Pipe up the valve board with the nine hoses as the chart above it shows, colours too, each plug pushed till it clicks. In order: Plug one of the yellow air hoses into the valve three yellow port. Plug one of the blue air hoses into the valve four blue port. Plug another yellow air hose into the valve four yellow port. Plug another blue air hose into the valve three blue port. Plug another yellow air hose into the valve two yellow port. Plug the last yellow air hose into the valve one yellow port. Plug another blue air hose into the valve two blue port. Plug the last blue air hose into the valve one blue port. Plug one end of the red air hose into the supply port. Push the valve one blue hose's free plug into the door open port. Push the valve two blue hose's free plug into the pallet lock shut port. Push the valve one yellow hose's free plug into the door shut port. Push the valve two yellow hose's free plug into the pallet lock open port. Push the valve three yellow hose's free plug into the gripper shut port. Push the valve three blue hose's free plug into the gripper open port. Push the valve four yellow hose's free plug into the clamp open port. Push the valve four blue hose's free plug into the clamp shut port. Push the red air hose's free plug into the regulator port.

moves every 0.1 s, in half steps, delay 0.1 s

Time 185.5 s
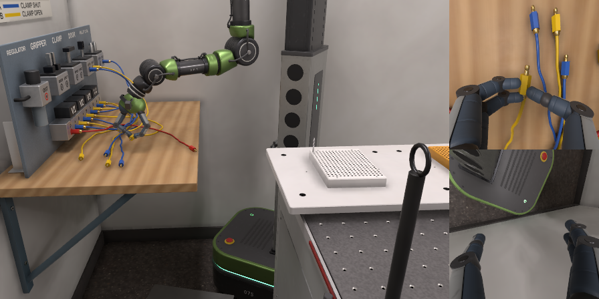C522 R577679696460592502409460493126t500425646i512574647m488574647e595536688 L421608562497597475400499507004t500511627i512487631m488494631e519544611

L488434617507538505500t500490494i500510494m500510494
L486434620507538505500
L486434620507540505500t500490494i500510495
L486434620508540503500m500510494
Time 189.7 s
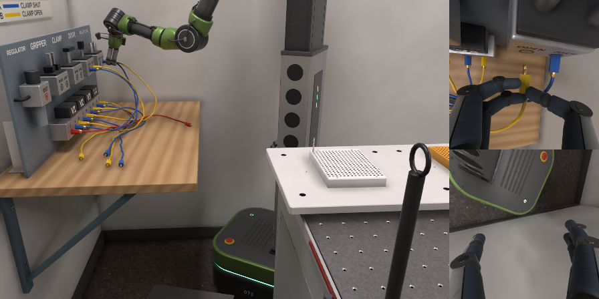C522 R577679696460592502409460493126t500425646i512574647m488574647e595536688 L372566684469592523498475597001t500510627i512488631m488497630e469533623

L480498498
L482498497
L485498497
L485498497
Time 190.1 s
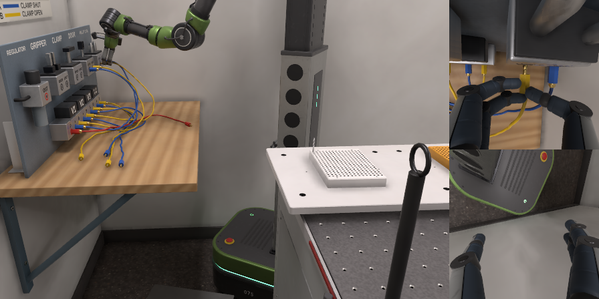C522 R577679696460592502409460493126t500425646i512574647m488574647e595536688 L369566684469592523499475597001t500510627i512487631m488497630e466531624

L487498498
L484498498
L480498498
L480498498
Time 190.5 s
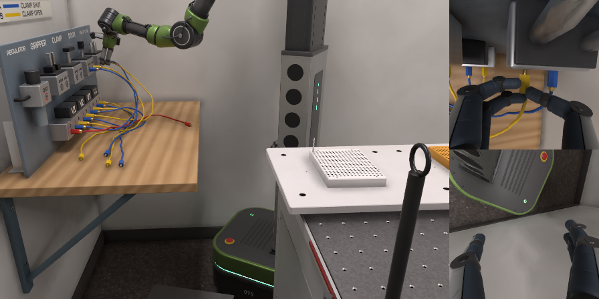C522 R577679696460592502409460493126t500425646i512574647m488574647e595536688 L367566684469592523499475597001t500510627i512487631m488498630e465530624

L480498498500500503500
L477498498
L475498497
L472498497
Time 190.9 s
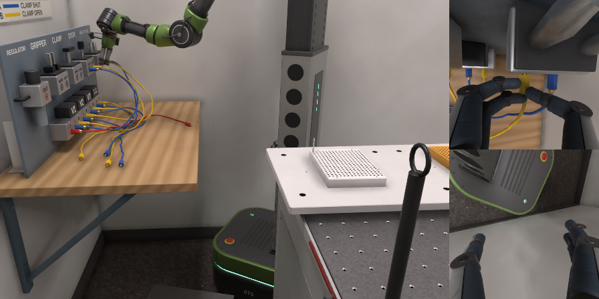C522 R578679696460591502409460493126t500425646i512574647m488574647e595536688 L366566684468592523500475597000t500510627i512488631m488498629e463530624

hold
L481498499
L488498499
L496498499
